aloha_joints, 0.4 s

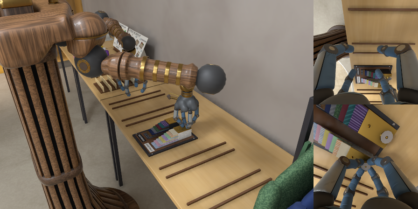R joints 48 86 -116 116 75 -69 89, 566 -195 83, -1 0 -100, 96 -30 -1, 21, tips 0 -21 178, 21 -1 178, 1 20 178, -20 1 178. L joints 49 88 -104 144 77 -83 -42, 410 142 206, 0 0 -100, 73 68 0, 100, tips 0 60 179, 60 0 179, 0 -60 179, -60 0 179. Torso joints 436. Base. Camera -183 -1224 928, 42 76 -49, 86 -50 -4
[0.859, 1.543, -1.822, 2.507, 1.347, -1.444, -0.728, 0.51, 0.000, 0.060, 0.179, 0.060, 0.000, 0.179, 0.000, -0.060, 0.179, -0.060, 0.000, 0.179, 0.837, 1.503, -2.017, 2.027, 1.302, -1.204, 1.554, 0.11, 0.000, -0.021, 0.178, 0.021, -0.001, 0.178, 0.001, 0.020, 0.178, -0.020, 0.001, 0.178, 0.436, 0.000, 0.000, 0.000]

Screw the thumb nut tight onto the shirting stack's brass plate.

[0.860, 1.543, -1.821, 2.507, 1.348, -1.445, -0.728, 0.51, 0.000, 0.060, 0.179, 0.060, 0.000, 0.179, 0.000, -0.060, 0.179, -0.060, 0.000, 0.179, 0.869, 1.435, -1.963, 2.030, 1.267, -1.285, 2.257, 0.03, 0.000, -0.003, 0.167, -0.006, 0.004, 0.161, -0.004, -0.006, 0.161, 0.005, -0.004, 0.162, 0.435, 0.000, 0.000, 0.000]
